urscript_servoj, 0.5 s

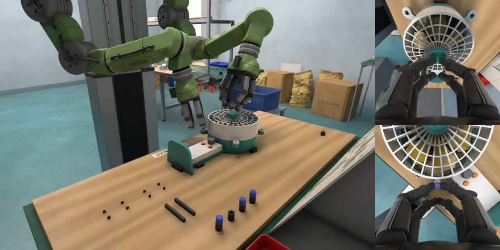R joints -36 -41 56 88 148 108 -134, 349 10 77, 19 18 -96, 71 -70 1, 6, tips 18 -11 145, 18 12 146, -18 5 145, -18 -5 145. L joints -2 -26 59 79 152 141 -43, 428 80 145, 0 -42 -91, 100 1 0, 4, tips 19 10 147, 18 -10 146, -18 -10 146, -18 10 146. Torso joints 775. Base. Camera 853 -475 351, -70 61 -37, 67 75 -2
servoj([-0.6298, -0.7157, 0.9839, 1.5430, 2.5804, 1.8771, -2.3306]) # right
rq_move(242) # right
set_thumb([0.018, -0.011, 0.145]) # right
set_index([0.018, 0.012, 0.146]) # right
set_middle([-0.018, 0.005, 0.145]) # right
set_ring([-0.018, -0.005, 0.145]) # right
servoj([-0.0346, -0.4459, 1.0342, 1.3741, 2.6521, 2.4570, -0.7435]) # left
rq_move(247) # left
set_thumb([0.019, 0.010, 0.147]) # left
set_index([0.018, -0.010, 0.146]) # left
set_middle([-0.018, -0.010, 0.146]) # left
set_ring([-0.018, 0.010, 0.146]) # left
set_torso([0.775])
set_base([0.000, 0.000, 0.0000])

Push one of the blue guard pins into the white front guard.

servoj([-0.6289, -0.7056, 0.9614, 1.5308, 2.5969, 1.8471, -2.3175]) # right
rq_move(255) # right
set_thumb([0.018, -0.012, 0.145]) # right
set_index([0.018, 0.012, 0.147]) # right
set_middle([-0.018, 0.006, 0.145]) # right
set_ring([-0.018, -0.006, 0.145]) # right
servoj([-0.0344, -0.4412, 1.0296, 1.3710, 2.6550, 2.4528, -0.7416]) # left
set_middle([-0.018, -0.010, 0.147]) # left
set_base([0.000, 0.000, 0.0003])
